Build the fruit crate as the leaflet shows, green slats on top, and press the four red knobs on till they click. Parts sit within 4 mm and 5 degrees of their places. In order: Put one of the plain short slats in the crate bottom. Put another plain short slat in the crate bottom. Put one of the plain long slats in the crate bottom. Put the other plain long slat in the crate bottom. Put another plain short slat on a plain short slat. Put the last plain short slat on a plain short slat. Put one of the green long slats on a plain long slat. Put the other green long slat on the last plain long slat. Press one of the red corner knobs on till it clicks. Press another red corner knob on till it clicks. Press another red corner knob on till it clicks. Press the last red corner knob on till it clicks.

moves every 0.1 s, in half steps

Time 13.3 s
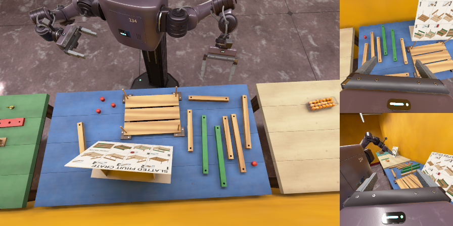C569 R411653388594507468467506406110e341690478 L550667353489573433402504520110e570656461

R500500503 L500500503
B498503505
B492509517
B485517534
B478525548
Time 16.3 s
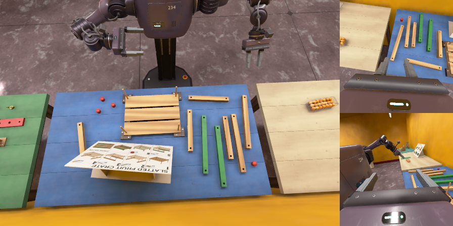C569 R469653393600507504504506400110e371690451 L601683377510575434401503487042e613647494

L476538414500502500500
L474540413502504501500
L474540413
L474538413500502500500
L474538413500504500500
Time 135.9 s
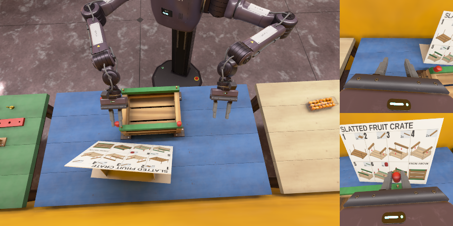C569 R438691306504555417400500496023e407654435 L556687314494557418400500508046e625648412

R497536510
R498534509
R499530504498500499500
R499524504
R499518504
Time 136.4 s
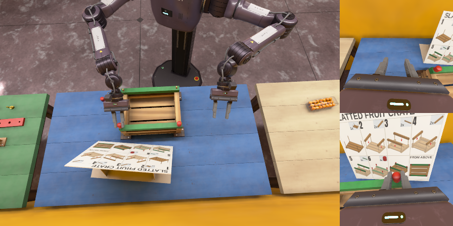C569 R438702307505555416400501495023e406659437 L556687314494557418400500508046e625648412

R499514504
R499514502
R499514502
R499508504
hold
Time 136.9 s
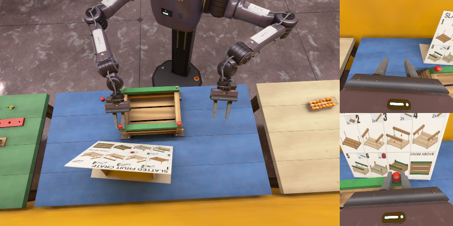C569 R438706307505555416400501495023e406660437 L556687314494557418400500508046e625648412

hold
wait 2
R500506503
R500516503
R497520503
R499528504
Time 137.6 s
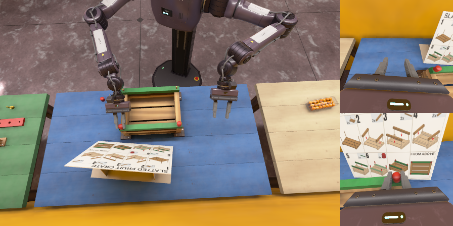C569 R438707307505553415400501495023e406661437 L556687314493557418400500508046e625647412

R499522504
R499514504
R499506504
R499500504504500501523
R499498504
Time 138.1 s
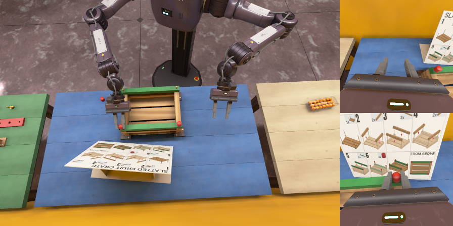C569 R438707307505554416400501495023e407661437 L556688314494557418400500508046e625647412

hold
hold
hold
hold
hold
hold
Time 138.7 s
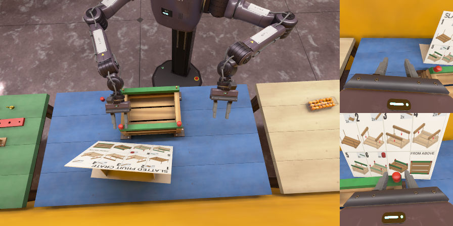C569 R438707307504555416400500495046e407661437 L556687314494557418400500508046e625648412

R498478506500500500506
R492462512
R476474537
R462500567
R449516582
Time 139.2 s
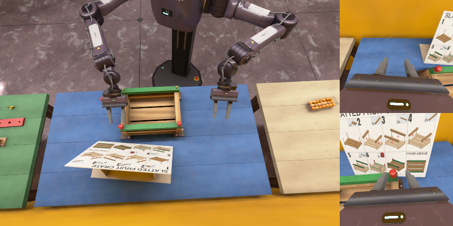C569 R433702315504555417400500495052e400659444 L556687314493557418400500508046e625648412

R446526585498502499500
R446530585500506500500
R447528584500510500500e461504574
R447526584500512500500e466500574
R446526585500514500500e472498573
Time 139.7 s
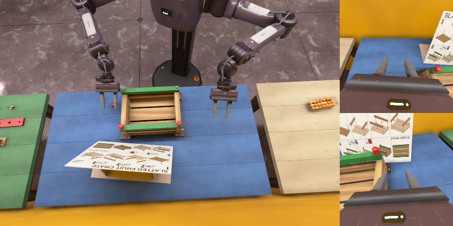C569 R419709336499554416400500501052e387661466 L556687314494557418400500508046e625647412

R445528584501516498500e478502573
R445528584501518498500
R445534584502520501500
R446538580502522501500
R450548562500522500500
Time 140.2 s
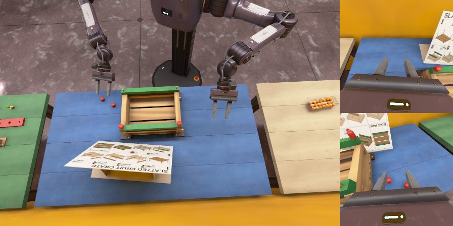C569 R403719361483555419402500521052e382661486 L556687314494557418400500508046e625647412

R456558539500520500500
R471552512
R487538494500504500500
R495520493
R500508500
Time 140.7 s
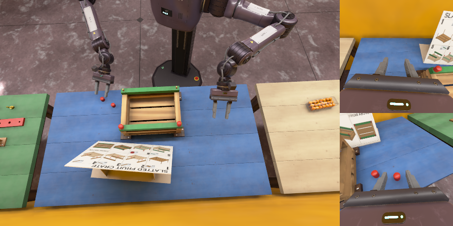C569 R396731364475556421405500530052e383664487 L556687314494557418400500508046e625647412

hold
hold
hold
hold
hold
hold
